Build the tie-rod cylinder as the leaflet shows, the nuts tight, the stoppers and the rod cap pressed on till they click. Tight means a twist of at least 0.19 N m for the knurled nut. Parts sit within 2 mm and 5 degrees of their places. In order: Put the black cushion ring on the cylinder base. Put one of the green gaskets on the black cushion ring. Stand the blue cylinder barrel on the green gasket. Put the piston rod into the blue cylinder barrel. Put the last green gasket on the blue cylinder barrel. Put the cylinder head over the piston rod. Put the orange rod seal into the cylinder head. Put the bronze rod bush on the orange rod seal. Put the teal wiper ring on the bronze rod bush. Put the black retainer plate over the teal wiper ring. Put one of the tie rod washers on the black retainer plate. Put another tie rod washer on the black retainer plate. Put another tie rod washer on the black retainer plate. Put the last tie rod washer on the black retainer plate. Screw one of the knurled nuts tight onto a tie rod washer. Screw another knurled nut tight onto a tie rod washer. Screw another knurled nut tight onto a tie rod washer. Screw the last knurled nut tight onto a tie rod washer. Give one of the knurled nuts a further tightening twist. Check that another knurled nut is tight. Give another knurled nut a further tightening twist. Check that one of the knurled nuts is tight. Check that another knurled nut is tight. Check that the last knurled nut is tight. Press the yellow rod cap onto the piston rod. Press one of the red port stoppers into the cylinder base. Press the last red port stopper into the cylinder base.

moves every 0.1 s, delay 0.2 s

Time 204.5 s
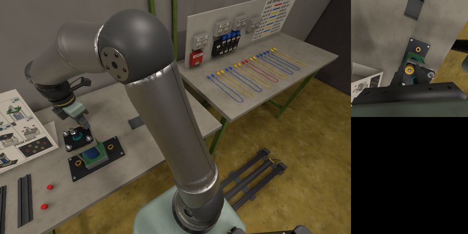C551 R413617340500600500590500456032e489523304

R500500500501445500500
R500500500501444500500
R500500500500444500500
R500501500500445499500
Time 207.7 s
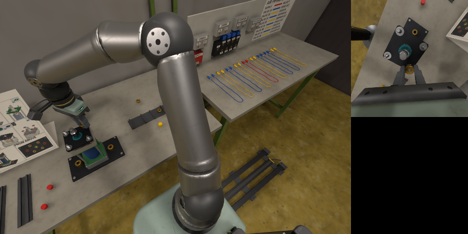C551 R413617340500600500411500546023e498530324

R500500500500555500500
R500500500500556500500
R500500500500556500500
R500500500500555500500
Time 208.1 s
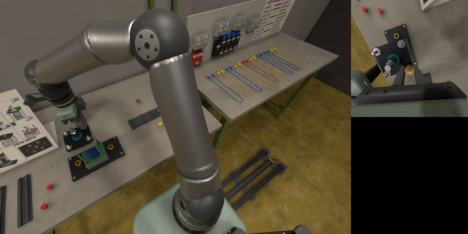C551 R413617340500600500476500597023e495527317

R500500500500555500500
R500500500500555500500
R500500500500555500500
R500500500500556500500
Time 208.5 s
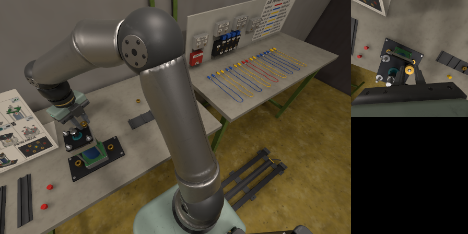C551 R413617340500600500557500582023e493525311

R500500500500556500500e497498494
R500500500500555500500
R500500500500555501500
R500500500500556501500
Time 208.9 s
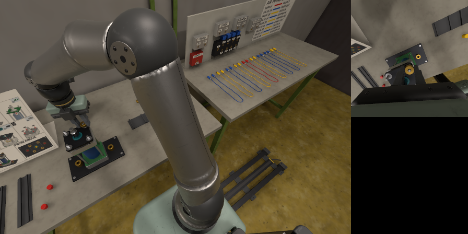C551 R413617340500600500599500512023e491524307

R500500500500556501500
R500500500500555500500
R500500500500555500500
R500500500500556500500
